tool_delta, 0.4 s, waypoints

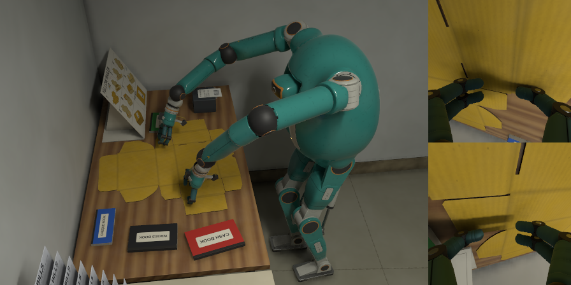R -271 1219 1553, -37 86 -34, 28 -24 -93, 48, tips 0 -33 130, 12 32 130, -12 32 130. L -134 1222 1238, -35 91 21, 8 25 -96, 48, tips 0 33 130, 12 -32 131, -12 -32 131. Base. Camera 1238, -2 62 78, 100 3 0

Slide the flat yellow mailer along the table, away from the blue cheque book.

R502501495500499500501t500500500i500500500m500500500 L502499496499499499501t500500499i500499500m500499500 B437499500
